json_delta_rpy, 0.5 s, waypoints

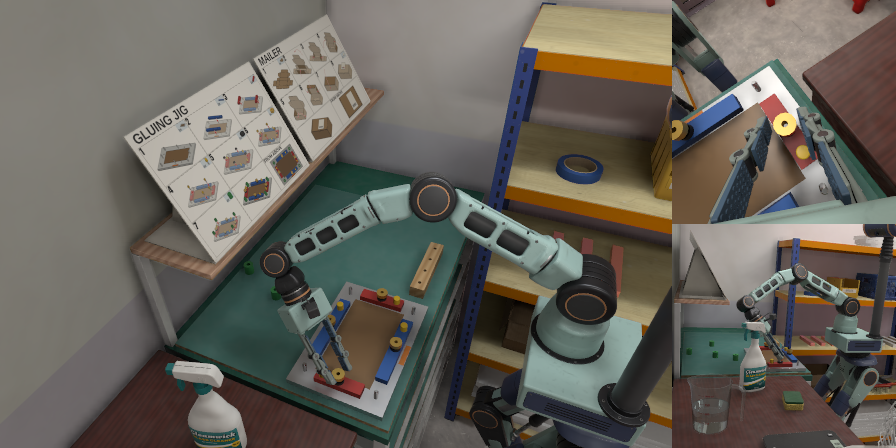R 480 238 84, -57 22 -79, 36 93 0, 38. Base. Camera 186 829 1010, 34 -71 -62, -91 -41 -3

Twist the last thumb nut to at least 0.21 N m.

{"arm": {"position": {"x": -1.3, "y": 4.8, "z": 3.5}, "rotation": {"roll": -2.9, "pitch": -6.9, "yaw": 41.1}}, "base": {"forward": -0.1, "left": 0.2, "turn_left": 0.0}}
